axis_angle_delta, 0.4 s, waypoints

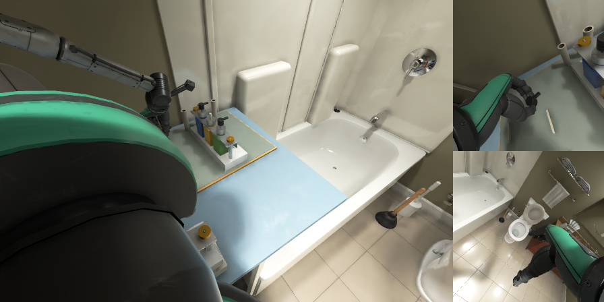R 423 -420 512, 0 0 -100, 100 0 0, 96, tips 15 -12 123, 21 106 124, 4 106 125, -13 107 122, -28 104 102. L 235 626 157, -1 0 -100, 5 -100 0, 15, tips 15 -31 124, 23 -62 125, 7 -61 125, -10 -42 56, -22 -42 51. Base. Head 50 42. Camera 68 64 555, 46 57 -69, 76 -65 -2

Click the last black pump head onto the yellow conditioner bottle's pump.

right position: 0.0 0.0 0.0
left position: 12.5 -3.8 5.5; rotation: 0.02 -0.03 -1.00 13.7; gripper: 0.0; thumb: 0.1 -1.6 -0.5; index: -0.1 0.8 -0.2; middle: -0.1 0.8 -0.3; ring: 0.0 0.0 0.0; little: 0.0 0.0 0.0
base: 0.0 0.0 0.0
head: -0.1 -0.1
